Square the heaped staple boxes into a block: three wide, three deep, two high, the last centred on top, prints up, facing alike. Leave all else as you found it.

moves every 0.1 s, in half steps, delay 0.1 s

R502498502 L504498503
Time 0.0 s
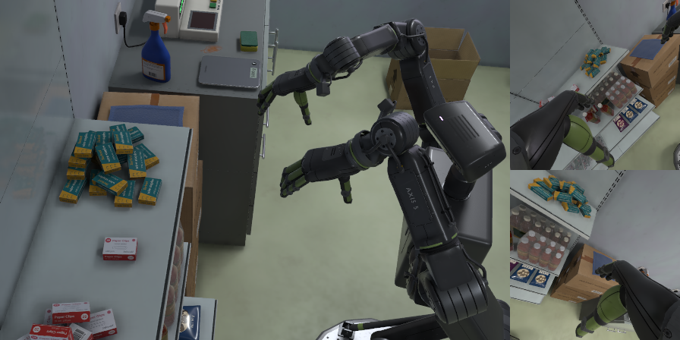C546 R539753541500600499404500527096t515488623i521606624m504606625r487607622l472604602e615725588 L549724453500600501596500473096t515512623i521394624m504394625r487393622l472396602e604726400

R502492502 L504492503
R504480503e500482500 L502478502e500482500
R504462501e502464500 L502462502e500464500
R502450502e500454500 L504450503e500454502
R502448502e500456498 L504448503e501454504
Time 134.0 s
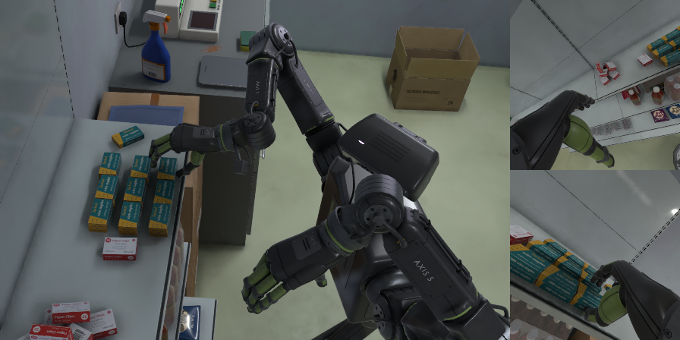C546 R470755495448586500414448505047t515516624i524578626m507578625r490540566l479539560e528724570 L529708388500600501598500520096t515512623i521394624m504394625r487393622l472396602e603711367

R475498503
R494498499500498500500
R527498495
R550498484
R544496453e498460451
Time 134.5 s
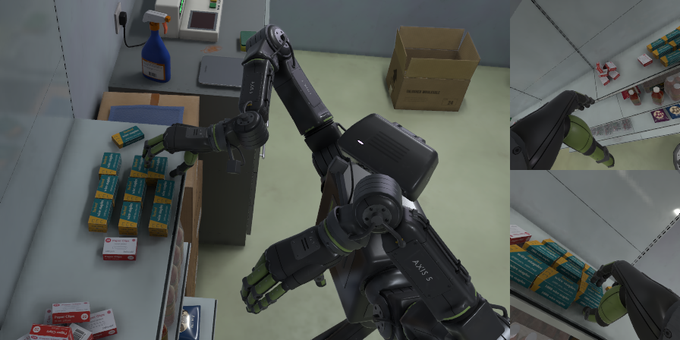C546 R472755494448586499414449504047t515516624i524578626m507578625r490540566l479539560e528724569 L529708388500600501598500520096t515512623i521394624m504394625r487393622l472396602e603711367

R522496426e486452422
R506498424
R496500441
R484498472
R474498495
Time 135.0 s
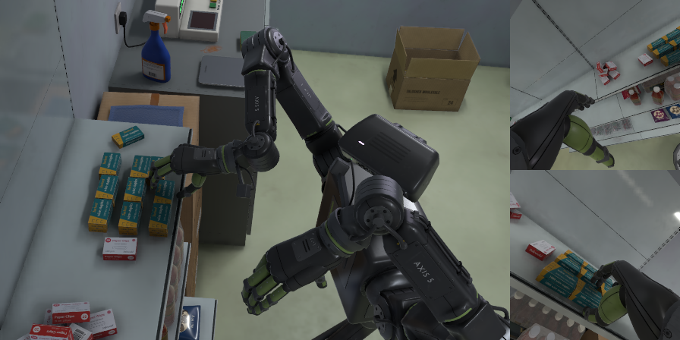C546 R473755477449586500414449504047t515516624i524578626m507578625r490540566l479539560e524716553 L529709388500600501598500520096t515512623i521394624m504394625r487393622l472396602e603710367

R469498506500500502500
R467498504
R476498501
R494500499500500500500
R527498495e511488493
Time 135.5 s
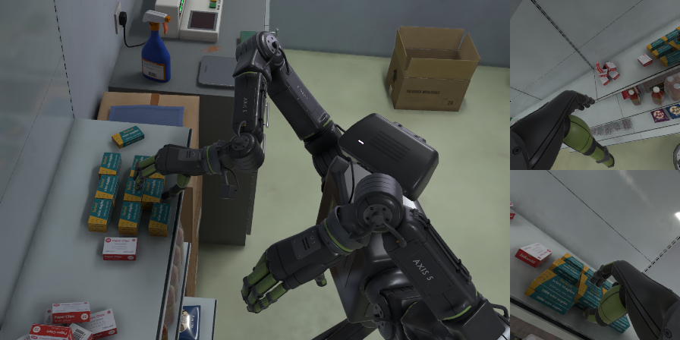C546 R466755478448586500414448504047t515516624i524578626m507578625r490540566l479539560e521718553 L529708388500600501598500520096t515512623i521394624m504394625r487393622l472396602e603710367

R552496485
R546496456
R523498430
R505500428e490484422
R495500443e496488441
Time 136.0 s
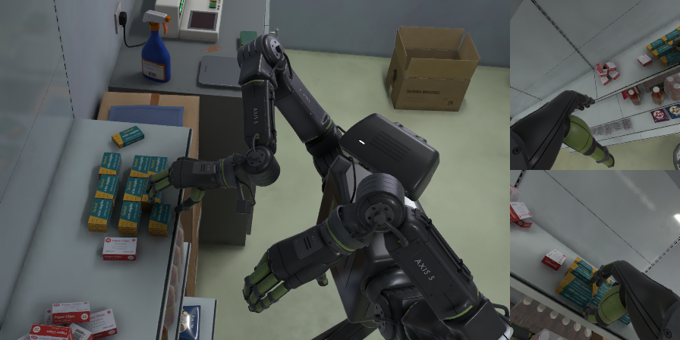C546 R474755464448586500414448504047t515516624i524578626m507578625r490540566l479539560e521713539 L529708388500600501598500520096t515512623i521394624m504394625r487393622l472396602e603710367

R484498472
R474498497
R467498506
R467498504
R476498501
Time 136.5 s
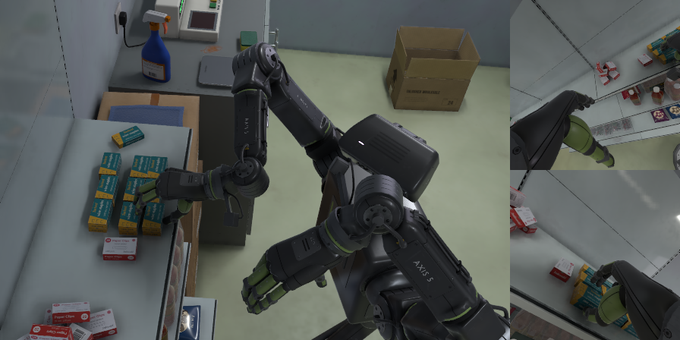C546 R466755461449586500414449505047t515515624i524578626m507578625r490540566l479539560e519714536 L529708389500600501598500520096t515512623i521394624m504394625r487393622l472396602e603710367

R490494499
R510476499
R524460501
R520468505
hold
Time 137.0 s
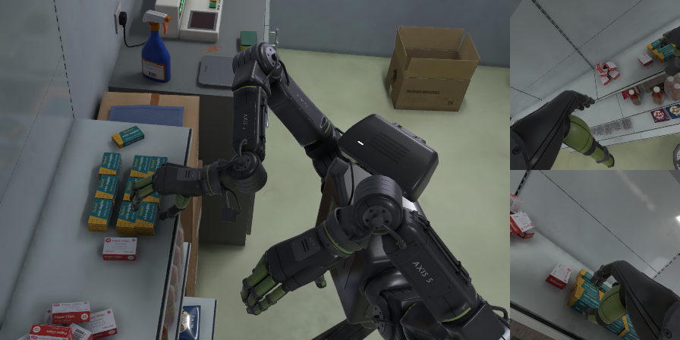C546 R468750460448586500414448504047t515515624i524578626m507578625r490540566l479539560e520713536 L529709388500600501598500520096t515512623i521394624m504394625r487393622l472396602e603711367

R501496504
hold
hold
hold
R487488504500502486500t500488500i500512500m500512500
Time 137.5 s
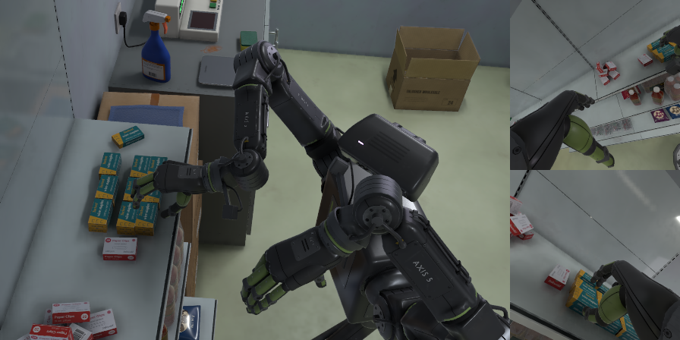C546 R468749460449586500414449504047t515515624i524578626m507578625r490540566l479539560e520713536 L529709388500600501598500520096t515512623i521394624m504394625r487393622l472396602e603711367

R469478504500502470500t500479500i500520500m500522500e494506497
R455480504499500464500t500480500e487512494
R451488504497498463500i500511500e479518487
R449494505497498465500i500505500
R449496505498500466500
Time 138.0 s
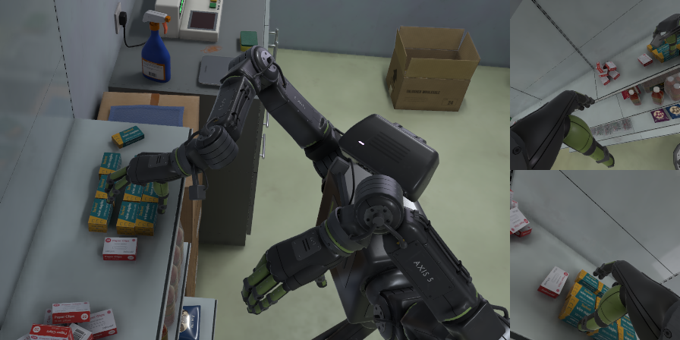C546 R457746460478597498403478505091t515494624i524600626m507600625r490540566l479539560e516717533 L529709388500600501598500520096t515512623i521394624m504394625r487393622l472396602e603711367

R449498505498500466500
R451504504498500466500
R455516504498500466500
R463526505498500466500
R479532505498500467500
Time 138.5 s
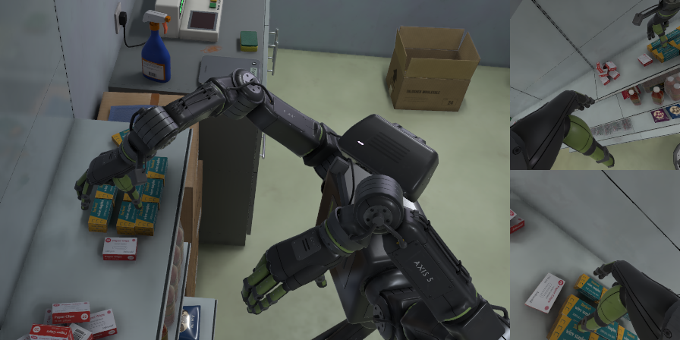C546 R445750461511599497401512504091t515494624i524600626m507600625r490540566l479539560e508725519 L529709388500600501598500520096t515512623i521394624m504394625r487393622l472396602e603711367

R491534505498500471500
R499522504498500482500
hold
hold
hold
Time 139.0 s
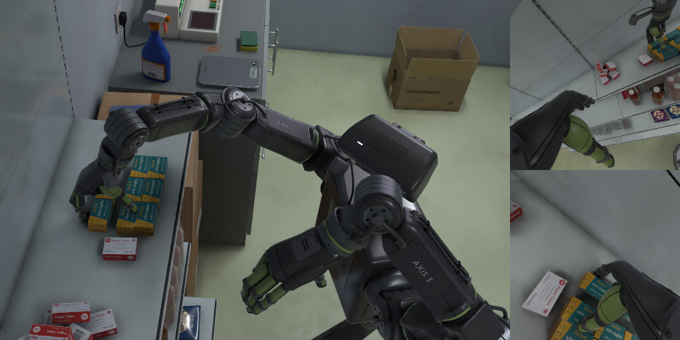C546 R445755461526597496404526504091t515494624i524600626m507600625r490540566l479539560e506729514 L529709388500600501598500520096t515512623i521394624m504394625r487393622l472396602e603711367

hold
hold
R499498504
hold
R501498504
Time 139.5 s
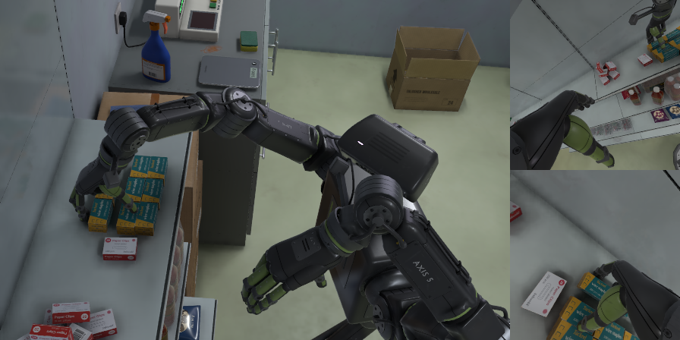C546 R444755461526597496403526504091t515494624i524600626m507600625r490540566l479539560e506729514 L529709388500600501598500520096t515512623i521394624m504394625r487393622l472396602e603711367

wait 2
R516500504500502500500
R530500504500504500500
R538498505e506484529
R536498503e507484525
R526498501
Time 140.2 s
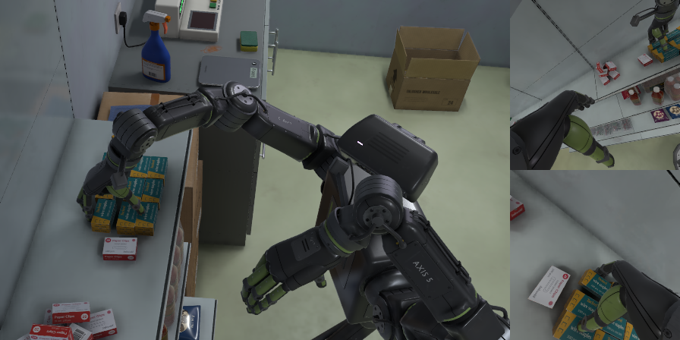C546 R450755461525597496403525506092t515494624i524600626m507600625r490540566l479539560e507727520 L529709388500600501598500520096t515512623i521394624m504394625r487393622l472396602e603711367

R510498503
R479498509
R455498520
R461500549
R482500576
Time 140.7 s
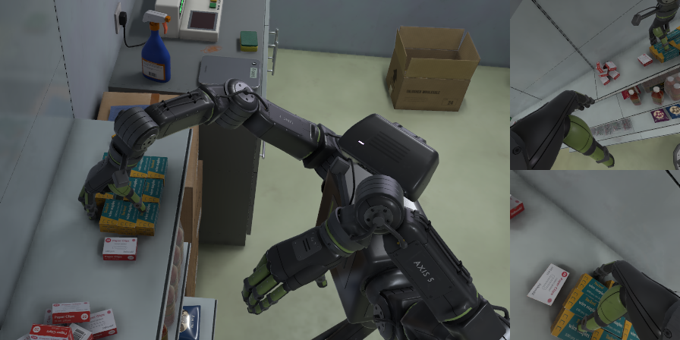C546 R447755463526597496404526506092t515494624i524600626m507600625r490540566l479539560e506728518 L529709388500600501598500520096t515512623i521394624m504394625r487393622l472396602e603710367

R499498581
R510496564
R520496533e509492536
R529498508
R534498498
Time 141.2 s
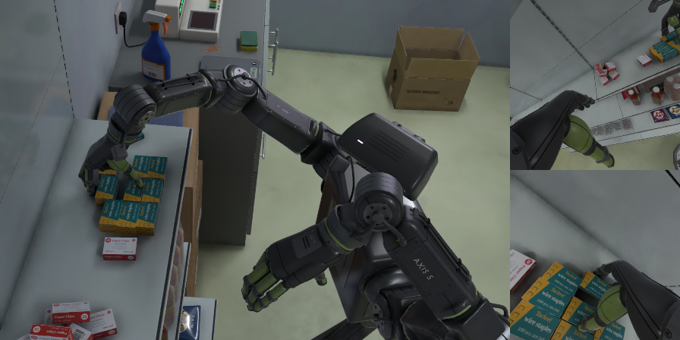C546 R447755479525597495403525506092t515494624i524600626m507600625r490540566l479539560e507727534 L529708389500600501598500520096t515512623i521394624m504394625r487393622l472396602e603711367

R534498500
R526498503
R511498506
R485498506
R463498507
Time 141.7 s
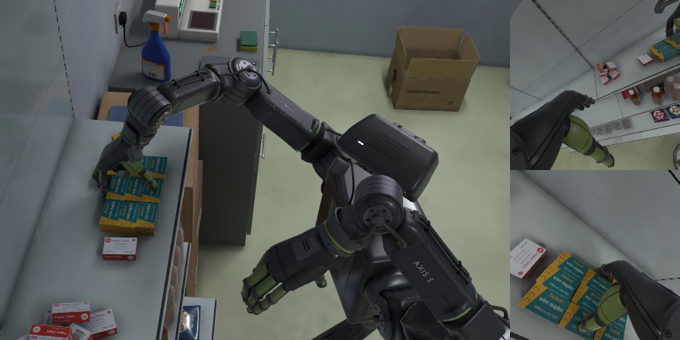C546 R453755479525597496403525506092t515494624i524600626m507600625r490540566l479539560e508727537 L529708388500600501598500520096t515512623i521394624m504394625r487393622l472396602e603711367

R454500524
R460498545
R478498562
R499496566
R509496558e512498546
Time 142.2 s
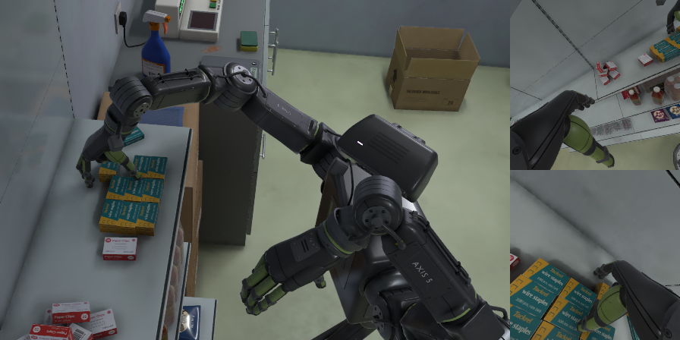C546 R443756489526597496404526506092t515494624i524600626m507600625r490540566l479539560e507730541 L528709388500600501598500520096t515512623i521394624m504394625r487393622l472396602e603711367

R511498542
R517500522
R529498508
R542498502
R548498502
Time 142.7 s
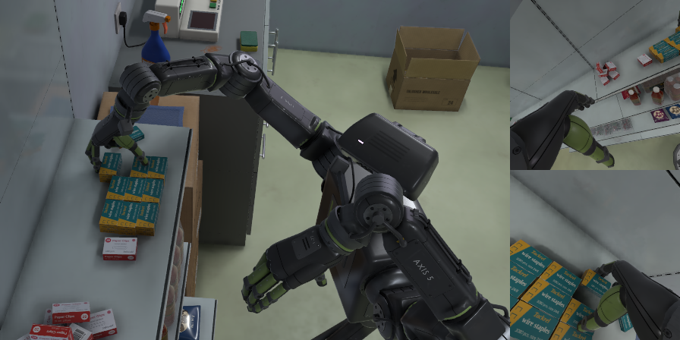C546 R448755496525597496403525506092t515494624i524600626m507600625r490540566l479539560e510729550 L529709388500600501598500520096t515512623i521394624m504394625r487393622l472396602e603710367

R536496503
R518492502
R496478501
R482462500
R486470500
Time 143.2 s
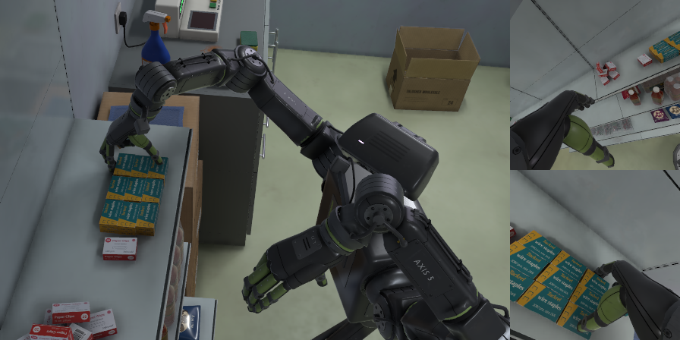C546 R453752496525597496403525506092t515494624i524600626m507600625r490540566l479539560e511728549 L529708389500600501598500520096t515512623i521394624m504394625r487393622l472396602e603710367

hold
hold
hold
hold
hold
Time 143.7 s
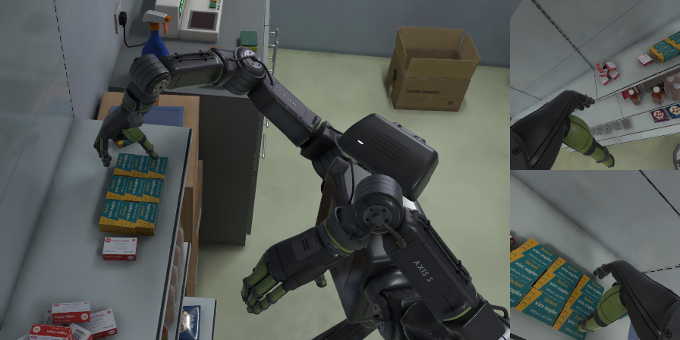C546 R451750496525597496403525506092t515494624i524600626m507600625r490540566l479539560e511727548 L529708388500600501598500520096t515512623i521394624m504394625r487393622l472396602e603710367

hold
R502498498
hold
hold
hold
R500492512501512504500t500512500i500489500m500488500
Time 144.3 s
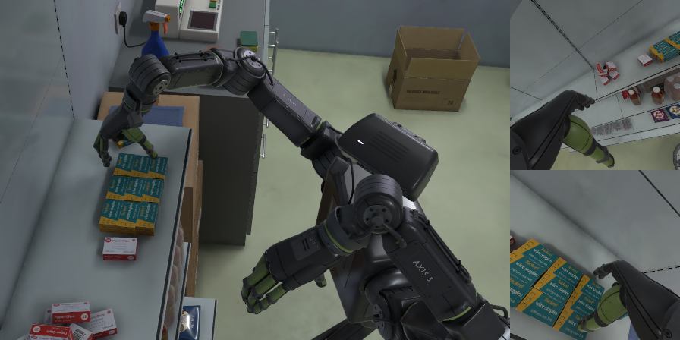C546 R451750496525597496403525506092t515494624i524600626m507600625r490540566l479539560e511727548 L529709388500600501598500520096t515512623i521394624m504394625r487393622l472396602e603710367

R499486524503524506500
R498486532503528508500t500511500i500491499m500488500e513486506
R497492536503528508500t500510500i500492499m500488500
R497498538505530509500t500511500i500490500m500489500
R495502538505530507500t500504500i500494500m500495500
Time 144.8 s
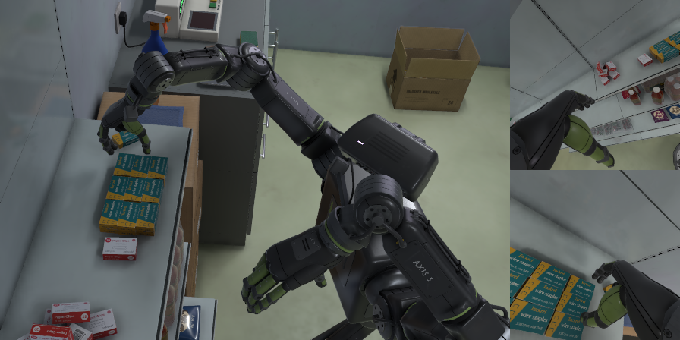C546 R450748503518598493406519527060t515509625i524586625m507583625r490540566l479539560e514725551 L529708388500600501598500520096t515512623i521394624m504394625r487393622l472396602e603711367

R495504536505528507500t500503500i500495500m500497500
R495502536505528509500t500502500i500496500
R497502538505530509500i500498500m500497500r500500499l500500499
R499504538503530506500i500498500m500499500r500501500l501500500
R497506538503528506500t500503500i500498500m500498500
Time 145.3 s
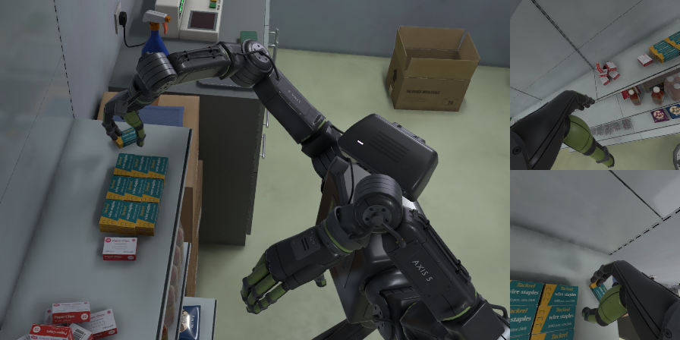C546 R448749513510599494416511553048t515515625i524578625m507577625r490540566l479539559e516725554 L529709388500600501598500520096t515512623i521394624m504394625r487393622l472396602e603711367

R495506536505528509500t500501500i500499500m500501500r500500501e505496505
R498506534505528509500e506494503
R498508532505528507500
R498514528505528507500
R499518522503526506500
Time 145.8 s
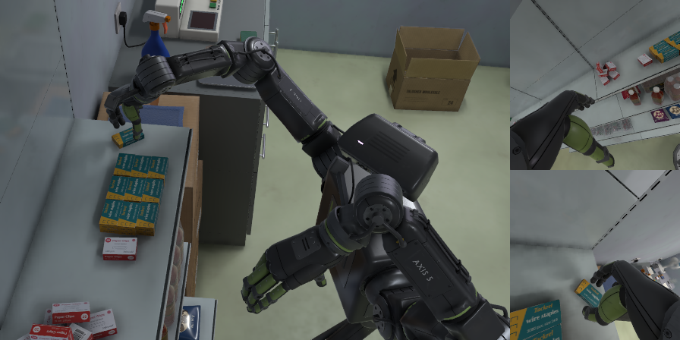C546 R447752522502600496433504574046t515516625i524577625m507578625r490540567l479539560e517725555 L529708388500600501598500520096t515512623i521394624m504394625r487393622l472396602e603711367

R500510514501516504500
hold
hold
hold
hold
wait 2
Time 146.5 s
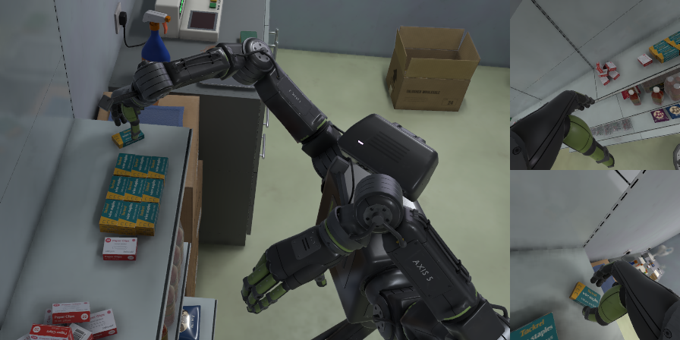C546 R446754524499600497440502580046t515516625i524577625m507578625r490540567l479539560e516725556 L529708388500600501598500520096t515512623i521394624m504394625r487393622l472396602e603711367

hold
R502518498t500505500i500495500m500495500
R502534498502500502500
R502528502t500505500i500495500m500495500
R502510502t500505500i500495500m500495500
Rt500505500i500495500m500495500
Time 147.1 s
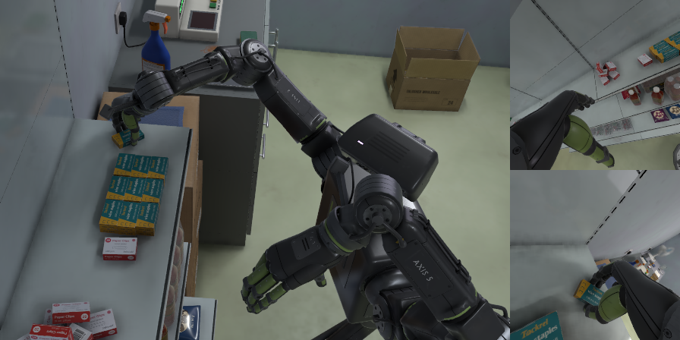C546 R446759524498600498440500580036t515521625i524572626m507572625r490540567l479539560e516727557 L529708388500600501598500520096t515512623i521394624m504394625r487393622l472396602e603711367

Rt500500499i500499500m500495500
Rt500504499i500498499m500499499r500500499
R502496500t501509498i499497499m499497498r500500497l500500498
R502484502t501513498i499496499l500500497
R504470501500496500500m500496499r500500497
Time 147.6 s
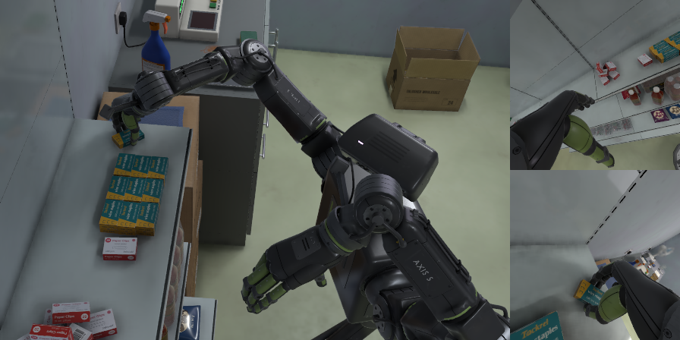C546 R446758524498600498440500580033t515522624i523570625m506571625r490540564l479539558e516727557 L529708388500600501598500520096t515512623i521394624m504394625r487393622l472396602e603711367

R508458489500486500500t501510498i500495499r500500497l501500497
R510452473500474500500m500495499r500500497e511480489
R514460453500468502500t500509498r500500497l500500498e510480487
R518474438500466502500r500500497l500500498e502486484
R517484430500466500500e498492484
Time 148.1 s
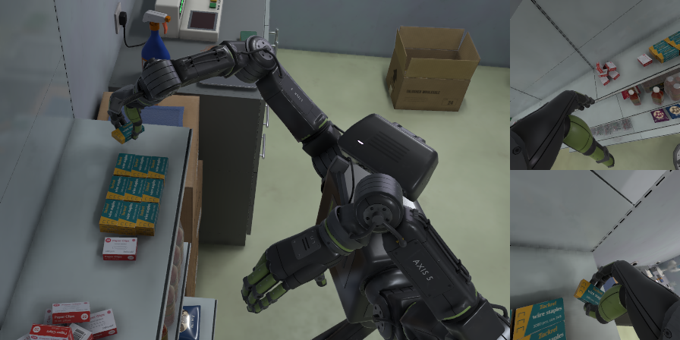C546 R448749514498600498423500564033t515523624i524570625m506571625r490540560l479539555e518723554 L529708388500600501598500520096t515512623i521394624m504394625r487393622l472396602e603711367

R517488430500464500500r500501497l500501498e496492481
R519490430500464500500
R519490430500466500500
R519488430498466500500r499501499l500501499
R519490432498464500500
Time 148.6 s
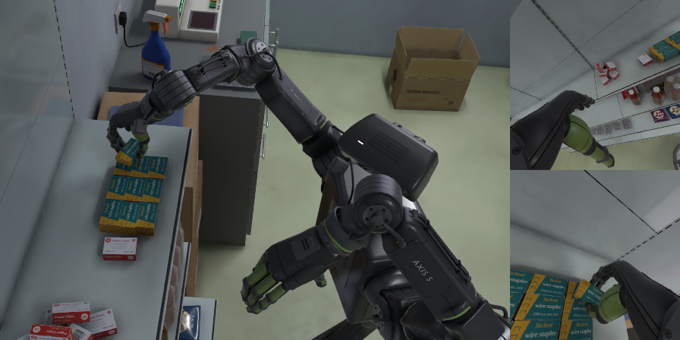C546 R452746495499600498407500536033t515523624i524570625m506571625r490541557l479540552e516721549 L529709388500600501598500520096t515512623i521394624m504394625r487393622l472396602e603711367

R519492432500464500500e495494477
R517494434500466500500r500501499l500501499e495494475
R515502446498472502500e494500483
R511510463498478502500
R508508483500488500500
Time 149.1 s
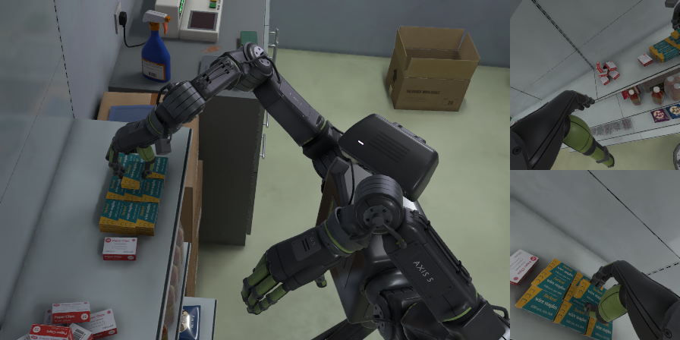C546 R456746478499600497400499508033t515523624i524570625m506571625r490542556l478542551e515721544 L529709388500600501598500520096t515512623i521394624m504394625r487393622l472396602e603711367

R504502499500496500500
hold
hold
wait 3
R501498504
hold
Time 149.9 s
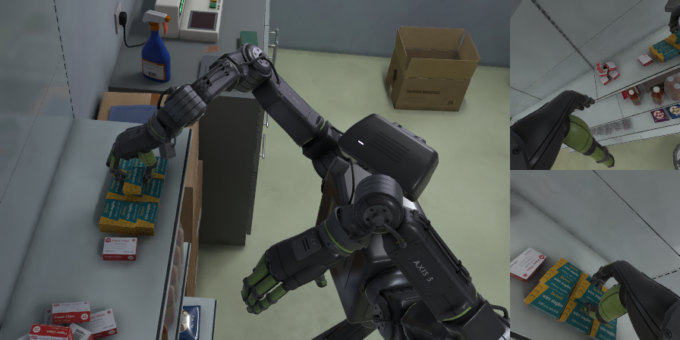C546 R456747478499600497400499507033t515523624i524570625m506571625r490542556l478542551e514721544 L529709388500600501598500520096t515512623i521394624m504394625r487393622l472396602e603711367

hold
R502498502
hold
R502506502
R504520501498502502500
R504526501
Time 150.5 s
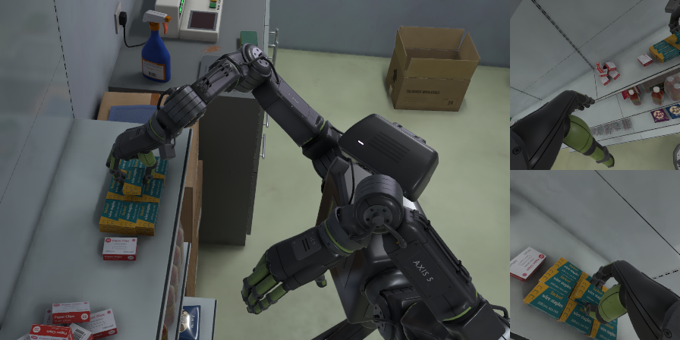C546 R456749478498600497400499507033t515523624i524570625m506571625r490542556l478542551e514722545 L529709388500600501598500520096t515512623i521394624m504394625r487393622l472396602e603711367

R504520503
R502510502
R502502502
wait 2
Rt500505499i500497499m500498499
R504496503t499500500i500499500m500499500
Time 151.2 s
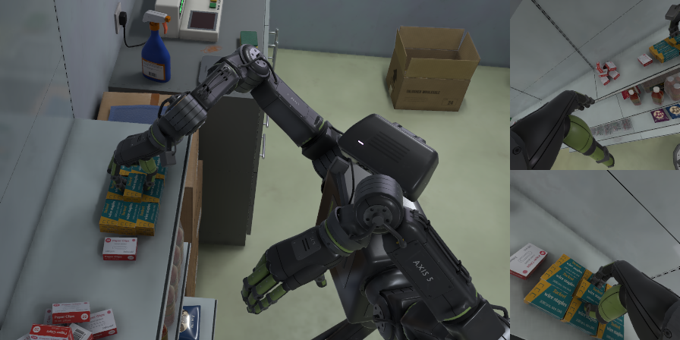C546 R456752478498600496400498508033t515523624i524570625m506571625r490542556l478542551e513723546 L529709388500600501598500520096t515512623i521394624m504394625r487393622l472396602e603711367

Rt500498500i500502500m500502500
R504492503t500496500i500505500m500504500
R504482503t501490500i500511500m500511500r500499502l500499501
R504466501t501479500i500522500m500522500r500497503l500500503
R506450501t501475500i500523501m500526500r500499506l500499504
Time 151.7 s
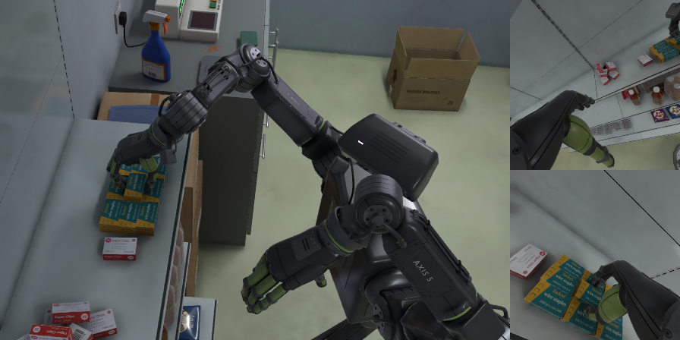C546 R456750478498600496400498508043t515518624i524576625m506576625r490542556l478542551e514723545 L529709388500600501598500520096t515512623i521394624m504394625r487393622l472396602e603711367

R512438502t500481500l501497504
R534432500i500509499r500500504l501498505e524470489
R561434500r500500502e533466496
R579442500r500500502e536468505
R587452499r500500502l500500502e533472506
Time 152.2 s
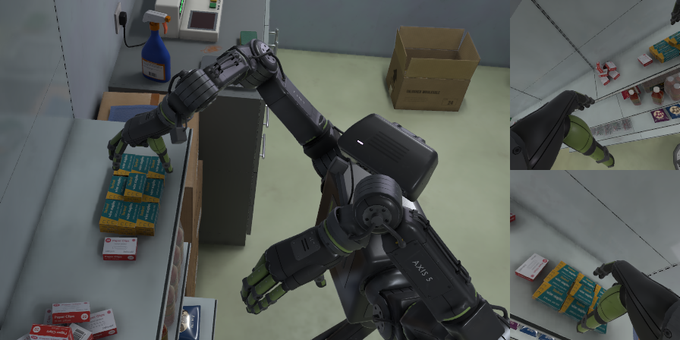C546 R465734477498600496400498507093t515493624i524601625m507601625r490540563l479539558e521715543 L529709388500600501598500520096t515512623i521394624m504394625r487393622l472396602e603711367

R583456499r500500502e532474504
R575462500r500500502e530478502
R559470500
R544478502
R524486503
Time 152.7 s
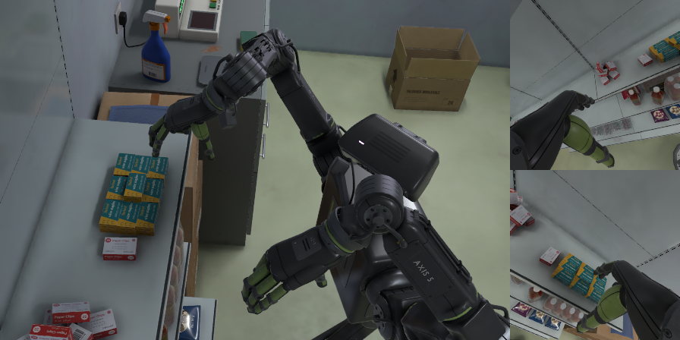C546 R485724476498600496400498507093t515493624i524601625m507601625r490540566l478539560e528709543 L529709388500600501598500520096t515512623i521394624m504394625r487393622l472396602e603711367

R508494503
hold
hold
hold
hold
